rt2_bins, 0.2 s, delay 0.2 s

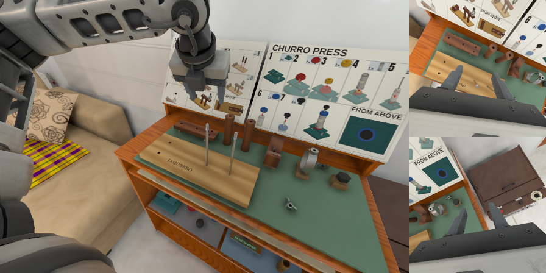R 434 -317 260, 51 -14 -85, -26 -97 0, 50. L 453 197 260, 50 9 -86, 16 -99 -1, 66. Base. Camera 117 38 425, 70 34 -62, 44 -90 0

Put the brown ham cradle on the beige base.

0 128 128 128 128 128 128 140 138 95 113 127 130 121 102 128 128 128
